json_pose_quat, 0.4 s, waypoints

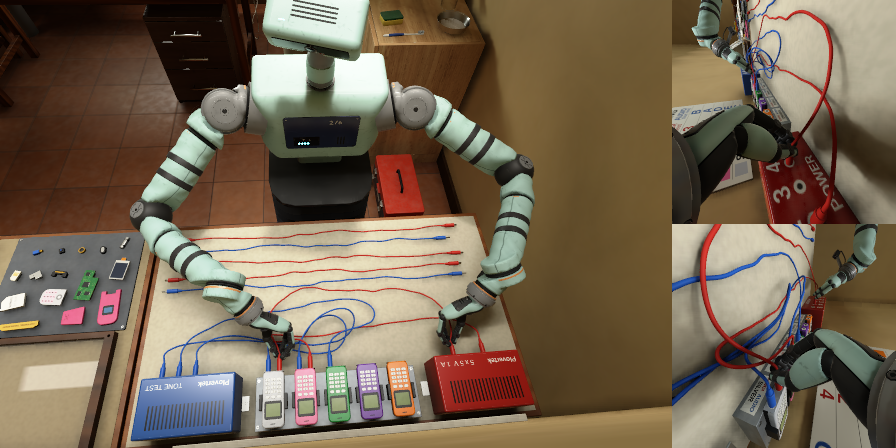R 608 -122 49, 68 1 -73, -1 100 0, 0, tips 15 33 104, 19 40 105, 7 46 106. L 606 273 51, 68 0 -73, 0 100 0, 0, tips 13 -35 105, 20 -44 105, 6 -48 107. Base. Camera 777 -41 892, -51 7 -86, 8 100 4
{"right": {"position": [0.608, -0.122, 0.049], "rotation": [0.365, -0.002, 0.931, 0.004], "gripper": 0.000, "thumb": [0.015, 0.033, 0.104], "index": [0.019, 0.040, 0.105], "middle": [0.007, 0.046, 0.106]}, "left": {"position": [0.606, 0.273, 0.051], "rotation": [0.365, 0.000, 0.931, 0.000], "gripper": 0.000, "thumb": [0.013, -0.035, 0.105], "index": [0.020, -0.044, 0.105], "middle": [0.006, -0.048, 0.107]}, "base": [0.000, 0.000, 0.000]}

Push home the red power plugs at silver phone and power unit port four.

{"right": {"position": [0.616, -0.124, 0.047], "rotation": [0.365, 0.000, 0.931, 0.003], "thumb": [0.014, 0.049, 0.097], "index": [0.018, 0.034, 0.102], "middle": [0.005, 0.035, 0.101]}, "left": {"position": [0.614, 0.274, 0.049], "rotation": [0.366, -0.003, 0.931, 0.001], "thumb": [0.014, -0.053, 0.097], "index": [0.018, -0.035, 0.102], "middle": [0.004, -0.035, 0.101]}}
